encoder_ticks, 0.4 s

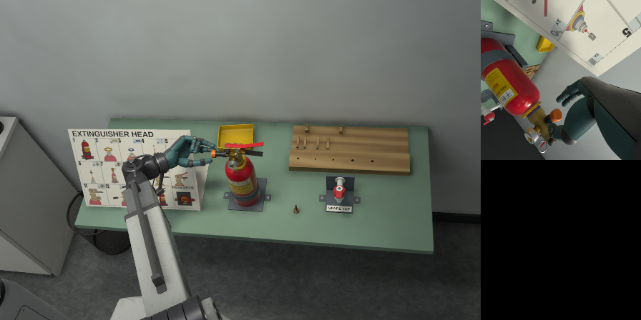R joints -39 73 91 -81 -78 2, 612 174 264, 21 -98 -4, 93 21 -30, 44, tips 15 18 122, 24 77 123, 7 77 123, -8 32 78, -18 32 70. Torso joints 707. Base. Camera -136 -367 1557, 48 28 -83, 29 -94 -15
1601,2877,91,1130,1159,2074,44,15,18,122,24,77,123,7,77,123,-8,32,78,-18,32,70,707,0,0,2048

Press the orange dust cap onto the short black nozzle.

1564,2886,104,1141,1123,2071,74,15,3,122,24,92,122,7,93,123,-8,31,77,-18,33,71,708,0,0,2048
